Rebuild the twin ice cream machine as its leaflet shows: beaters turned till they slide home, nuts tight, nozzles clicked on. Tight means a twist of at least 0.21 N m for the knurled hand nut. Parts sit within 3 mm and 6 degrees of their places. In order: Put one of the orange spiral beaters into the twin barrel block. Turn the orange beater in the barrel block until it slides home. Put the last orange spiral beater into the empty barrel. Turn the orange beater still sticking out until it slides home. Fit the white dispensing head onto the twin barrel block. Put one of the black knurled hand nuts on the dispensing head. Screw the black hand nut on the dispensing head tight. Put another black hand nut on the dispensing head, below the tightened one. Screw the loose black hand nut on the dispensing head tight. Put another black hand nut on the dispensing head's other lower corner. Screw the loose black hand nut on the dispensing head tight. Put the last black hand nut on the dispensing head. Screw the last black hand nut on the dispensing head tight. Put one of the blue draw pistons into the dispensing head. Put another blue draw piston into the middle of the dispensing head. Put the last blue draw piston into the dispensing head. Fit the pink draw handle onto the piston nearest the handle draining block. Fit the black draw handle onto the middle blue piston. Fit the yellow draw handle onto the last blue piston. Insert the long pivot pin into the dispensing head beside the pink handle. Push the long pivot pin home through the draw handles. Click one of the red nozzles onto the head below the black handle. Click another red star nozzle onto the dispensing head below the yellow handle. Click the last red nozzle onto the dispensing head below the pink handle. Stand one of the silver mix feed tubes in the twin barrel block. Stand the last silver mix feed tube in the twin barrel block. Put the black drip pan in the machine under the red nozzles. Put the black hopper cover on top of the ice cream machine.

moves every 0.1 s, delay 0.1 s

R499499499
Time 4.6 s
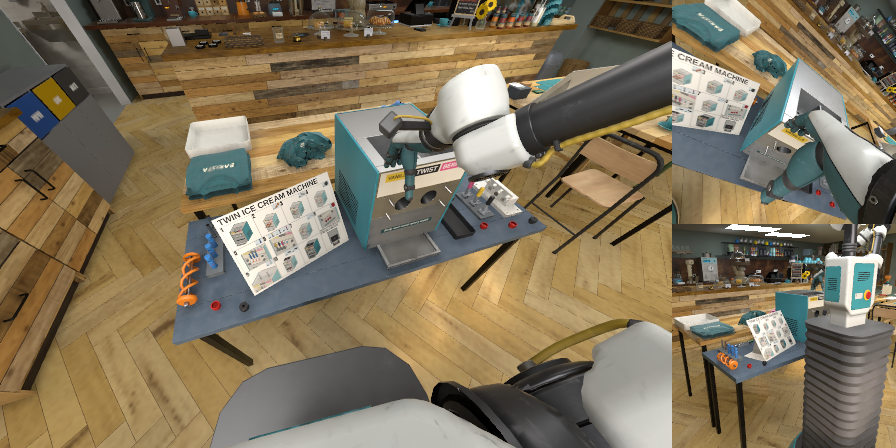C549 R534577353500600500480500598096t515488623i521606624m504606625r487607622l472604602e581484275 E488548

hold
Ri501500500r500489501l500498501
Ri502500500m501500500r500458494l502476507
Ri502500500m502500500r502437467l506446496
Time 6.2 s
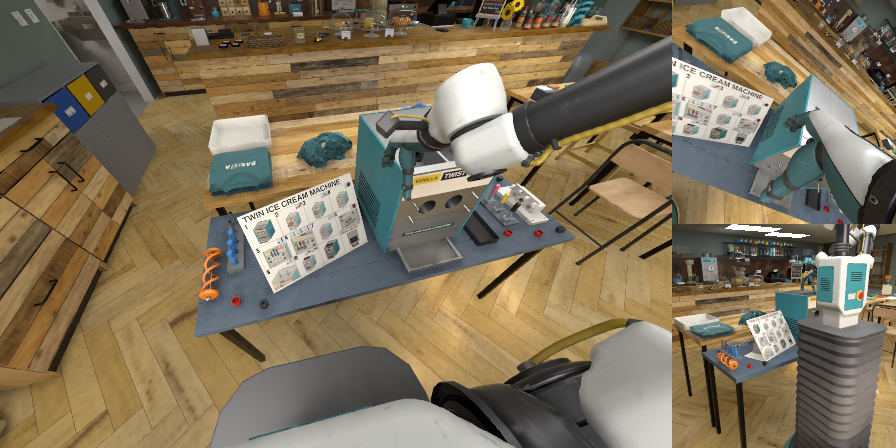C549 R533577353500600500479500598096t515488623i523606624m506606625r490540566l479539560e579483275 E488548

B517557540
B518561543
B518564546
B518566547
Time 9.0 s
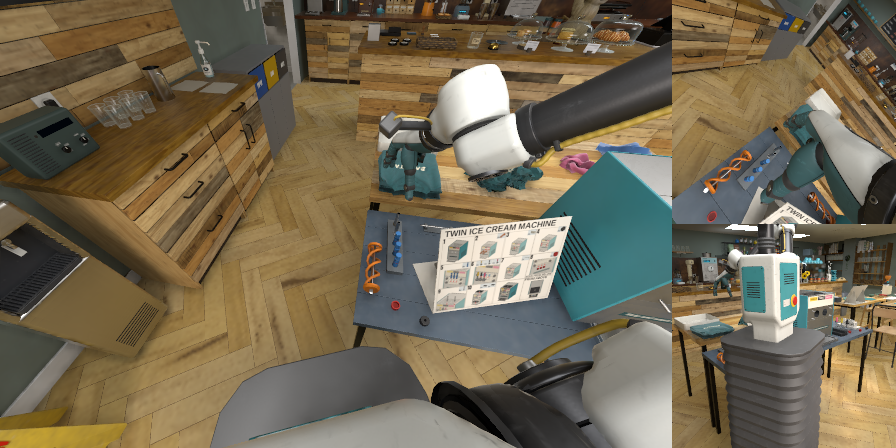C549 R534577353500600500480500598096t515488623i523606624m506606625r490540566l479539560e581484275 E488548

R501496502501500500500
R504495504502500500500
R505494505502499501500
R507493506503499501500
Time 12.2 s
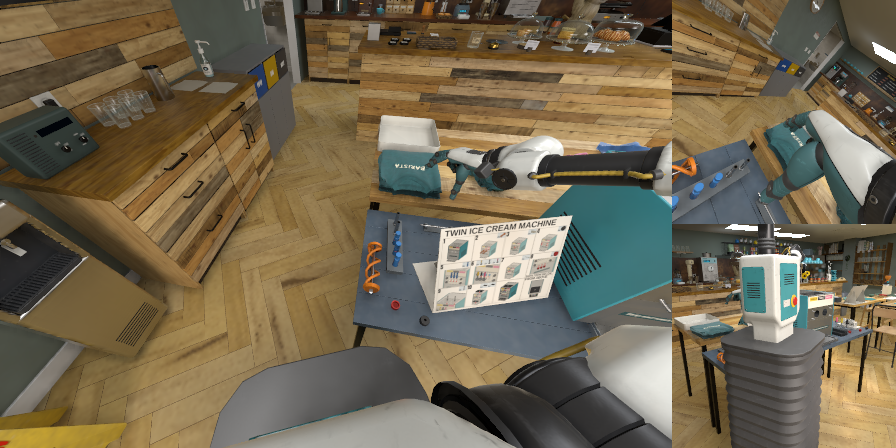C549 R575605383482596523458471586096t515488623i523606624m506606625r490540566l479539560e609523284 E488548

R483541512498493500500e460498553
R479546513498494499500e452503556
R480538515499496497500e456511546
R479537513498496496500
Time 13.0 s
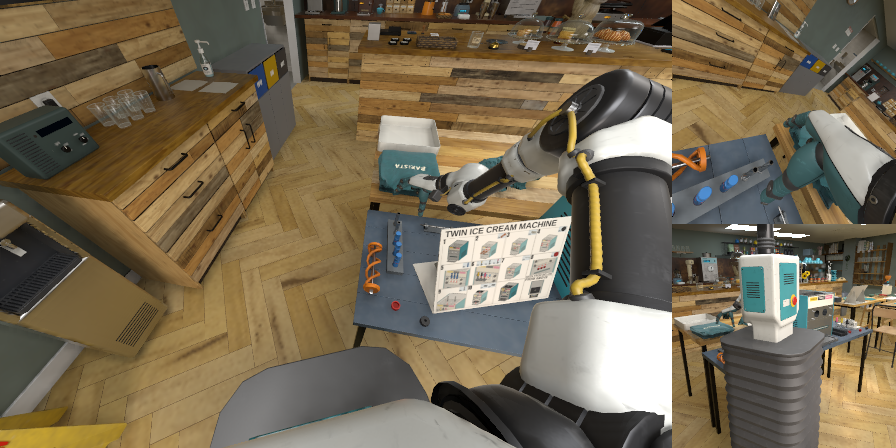C549 R559636393488599511443484581096t515488623i523606624m506606625r490540566l479539560e575531317 E488548

R469528503493494493500
R468521502493493493500
R466519500494493493500
R463517499495494491500
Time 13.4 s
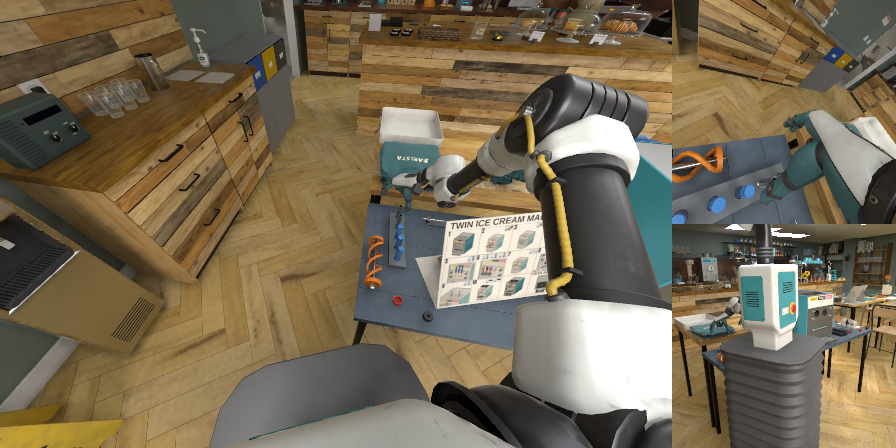C551 R549637390494600498433498574096t515488623i523606624m506606625r490540566l479539560e570532318 E488548

R458515502497495490500
R449524503495494487500
R440528504494492485500
R435529510495493483500
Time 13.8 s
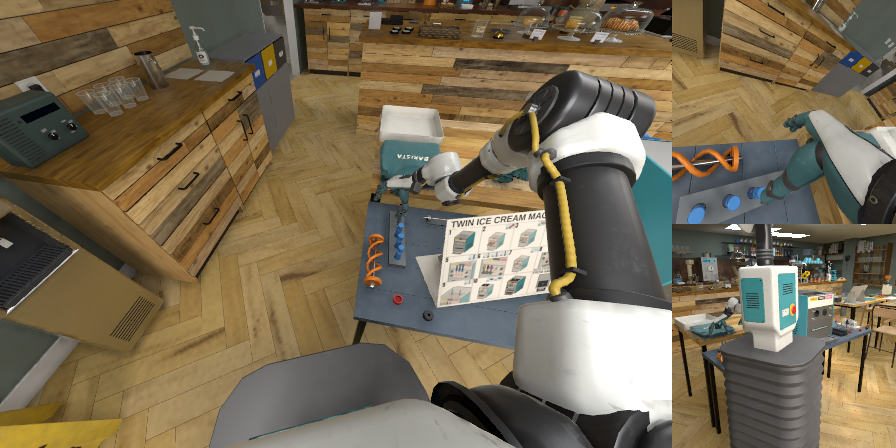C550 R546637386494600494428500569096t515488623i523606624m506606625r490540566l479539560e570532319 E488548

R429529512494492481500
R423530512494491479500
R420529514494491478500
R418529516494491476500
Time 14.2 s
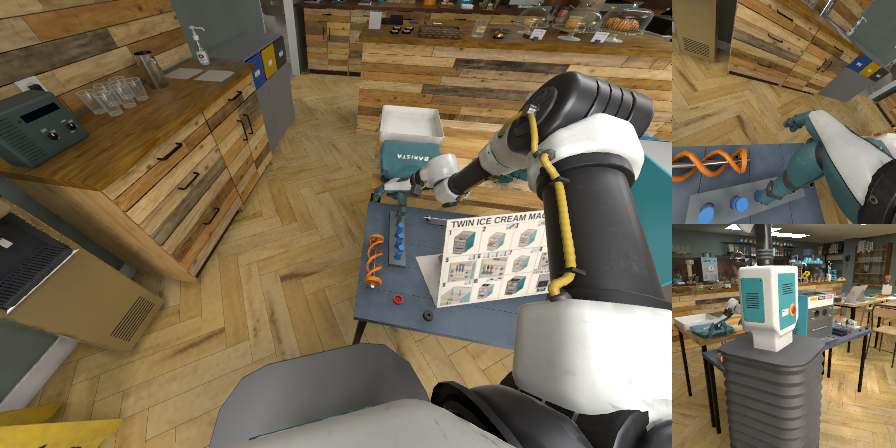C550 R544638384493599492425500566096t515488623i523606624m506606625r490540566l479539560e570532318 E488548

R415530515493490476500
R415529517493491475500
hold
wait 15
R498493495500497500500t500506501i500490501m500493500
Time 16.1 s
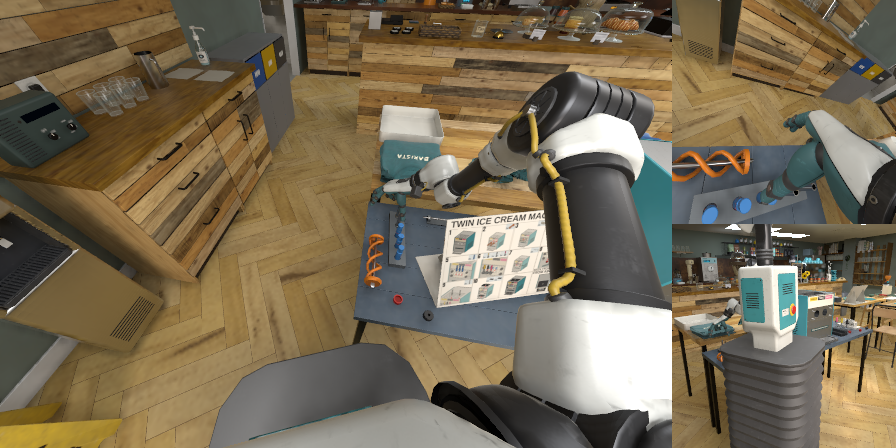C550 R543638383492599492423499564096t515488623i523606624m506606625r490540566l479539560e571532319 E488548

R496488491500494500500t500512501i500485501m500488500
R493482486500490500500t500512501i501487500m500488500
R490479483499487499500t500513500i501489500m500488500
R489477482499485499500t500512500i500488500m500488500
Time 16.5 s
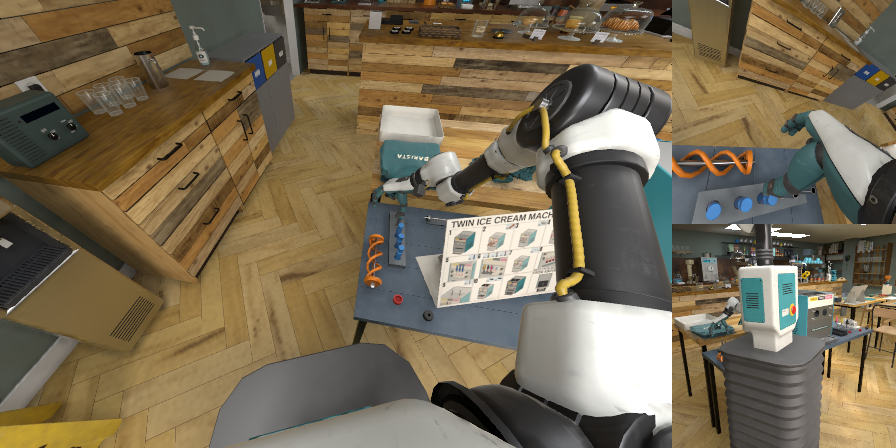C550 R542634379493599491417499556077t515500624i524590625m506594625r490540566l479539560e573528316 E488548

R489476482499485499500t500513500i500488500m500488500
R489476481499485500500t500510500i500495500m500489500
R490476481499485500500t500504500i500497500m500495500
R492481484499487500500t500503500m500497500
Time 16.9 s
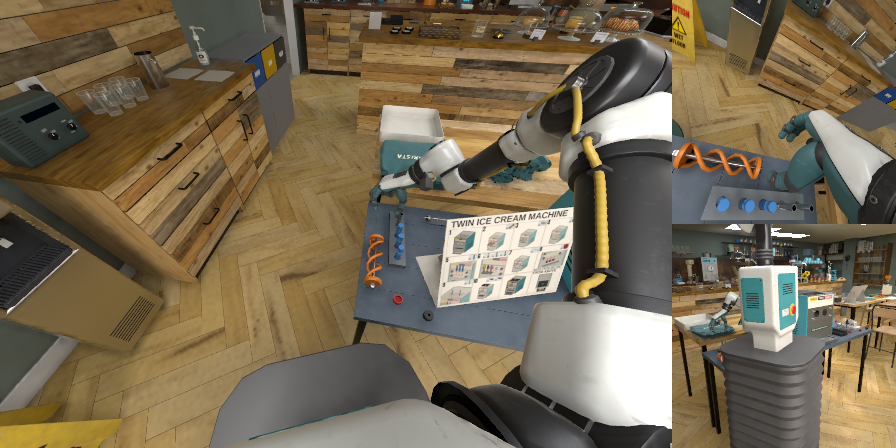C550 R538625372496599489408501538050t515514624i524579625m506579625r490540566l479539560e575522313 E488548

R494485489499491500500i500497500l500500499
R496491493500495500500t500507499i500495499m500496499r500500498l500500498
Rt500502500i500499500m500498500r500500499l500500499
Rt500499500i500502500m501500500r500500501l500500501
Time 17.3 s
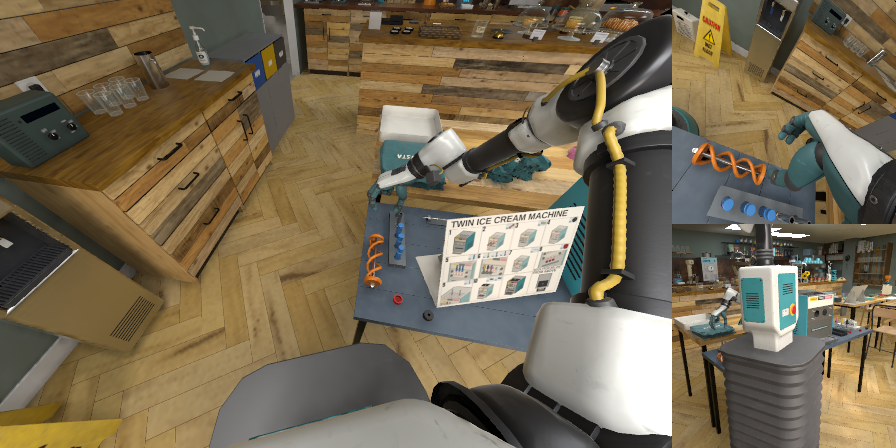C550 R536620369498599488404501527042t515518624i524574625m506576625r490540565l479539559e576520312 E488548

R499499499m500502500r500500501l500500501
Rm500501500
R499501499
R499506499e501509502
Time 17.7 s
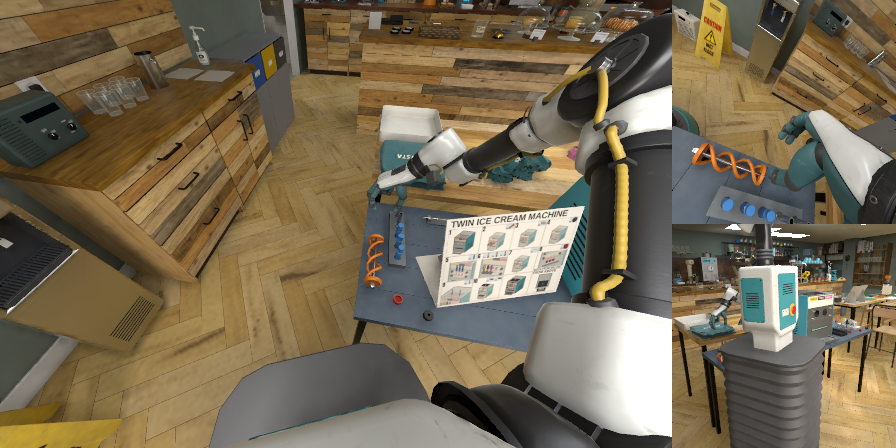C550 R536620369498599488404501527046t515516624i524577625m506577625r490540566l479539560e575520313 E488548

R499514499e501517502
R499522499499500500500e502524503
R500527499e502527504
R499525499e502525503
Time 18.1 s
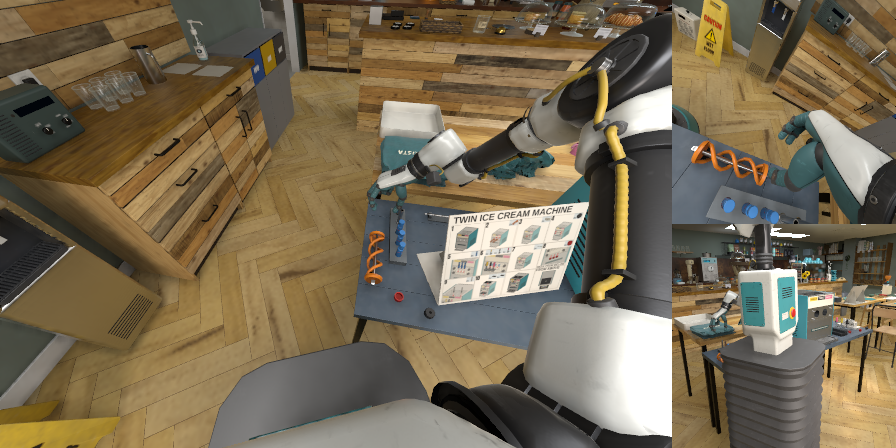C551 R536621367498599488404501527046t515516624i524577625m506577625r490540566l479539560e576522312 E488548

R499521499e503522502
R499518498e504521502
R499518498e504521502
R499519499e504522502
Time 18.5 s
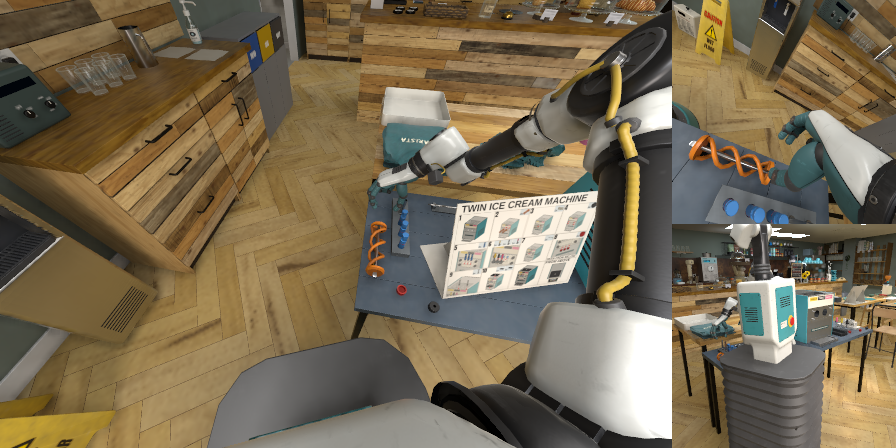C553 R537622364498599488404501527046t515516624i524577625m506577625r490540566l479539560e577521310 E488548

R499520499e504523502
R500520499e505523502
R500518499e505521502
R499516499e505520501
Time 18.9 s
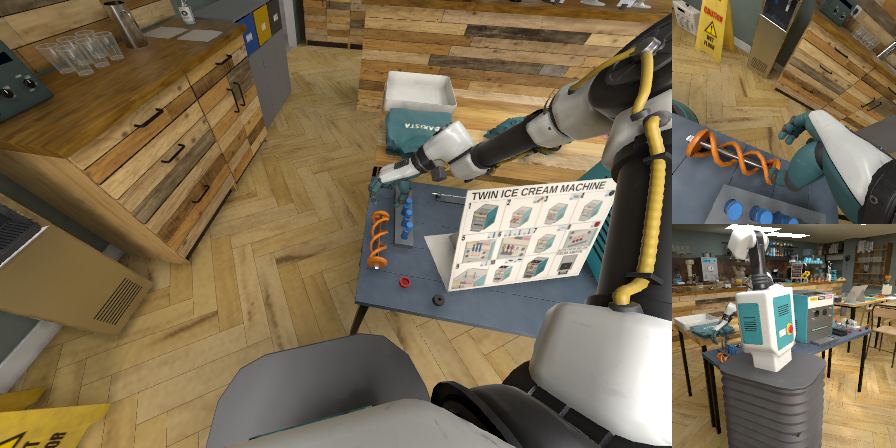C555 R538621360498599488404501528046t515516624i524577625m506577625r490540566l479539560e580519307 E488548

R499511498e507518499
Re507512498
R499498499501500500500
hold
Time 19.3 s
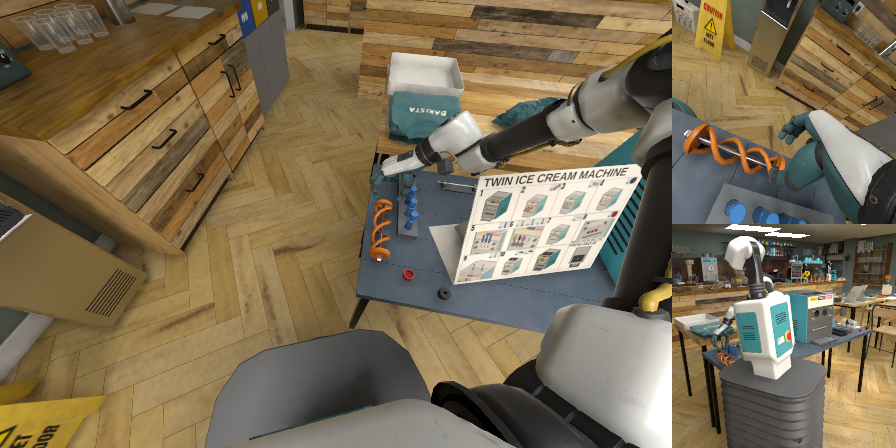C556 R539617356498599488404501528046t515516624i524577625m506577625r490540566l479539560e583515302 E488548

hold
hold
hold
hold
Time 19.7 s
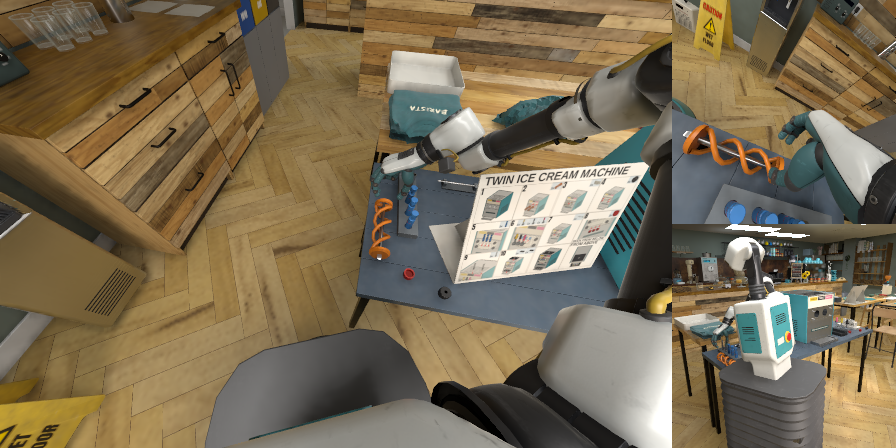C556 R539617357498599488404501528046t515516624i524577625m506577625r490540566l479539560e583515303 E488548

R500499499
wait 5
R499498498
hold
R499497498
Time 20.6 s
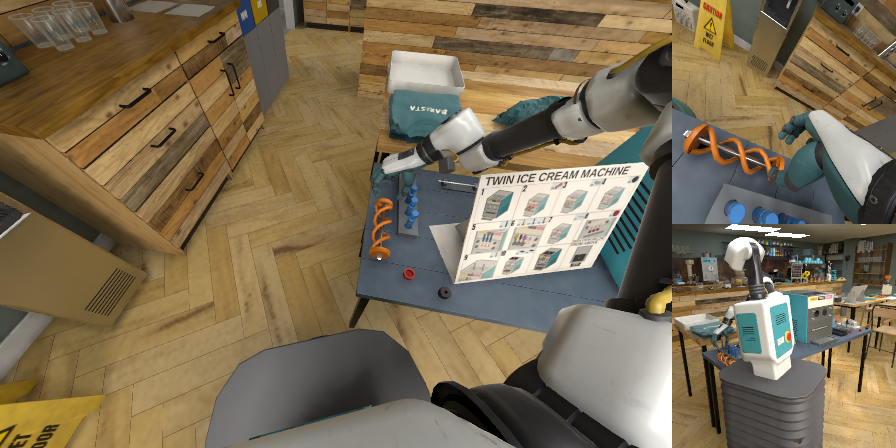C556 R539617356498599488404501528046t515516624i524577625m506577625r490540566l479539560e583515302 E488548

hold
hold
R499499499
B500500505
B500500519
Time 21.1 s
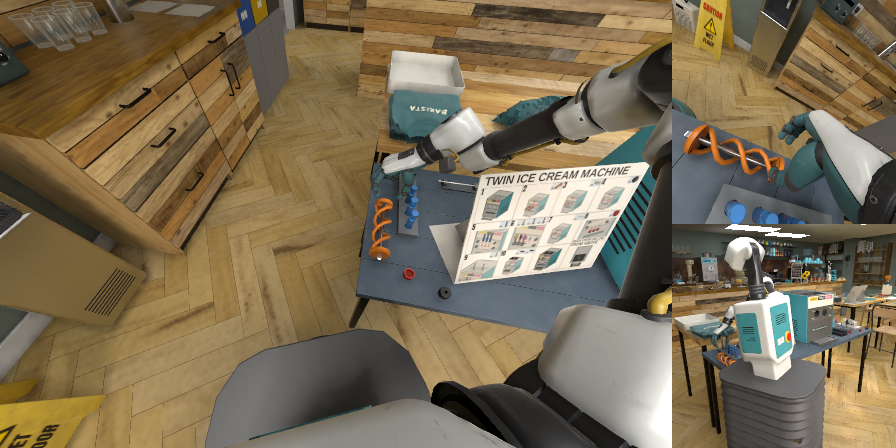C556 R538616356498599488404501528046t515516624i524577625m506577625r490540566l479539560e583515303 E488548

B500500536
B500500545
B500500543
B500500531
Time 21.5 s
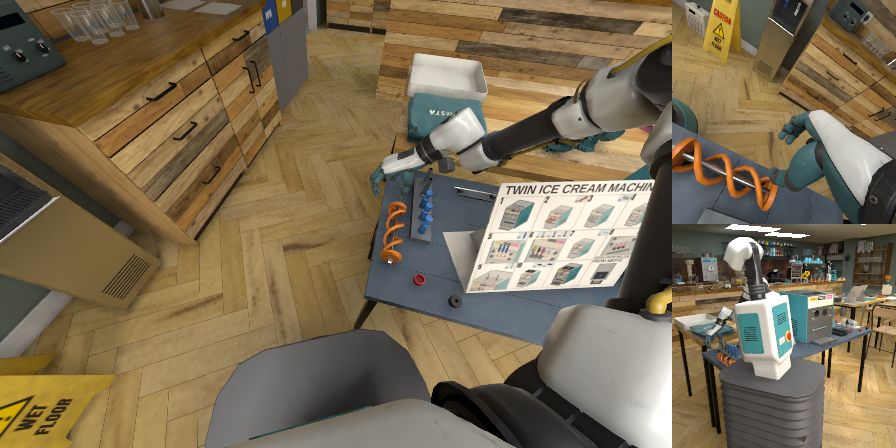C556 R538616356498599488404501528046t515516624i524577625m506577625r490540566l479539560e582515304 E488548

hold
hold
hold
hold
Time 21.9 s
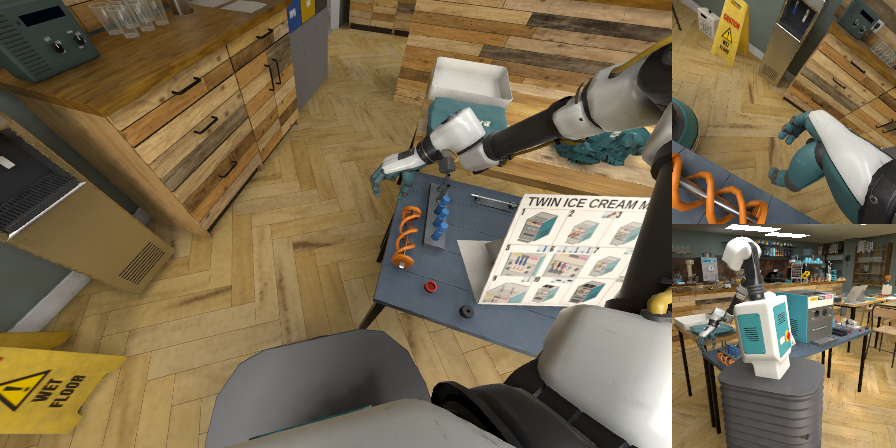C556 R539616356498599488404501528046t515516624i524577625m506577625r490540566l479539560e583515302 E488548

hold
R501499499499501497500
R504499498498502493500
R508500497497504489500
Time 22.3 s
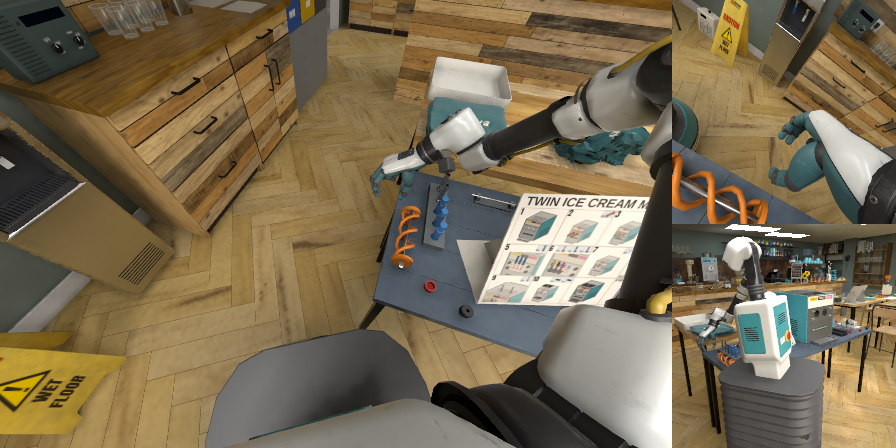C556 R539617356500599487404504528046t515516624i524577625m506577625r490540566l479539560e583515302 E488548

R510501497497505486500
R511502497496505484500
R511501497496505484500
R511501497496506484500
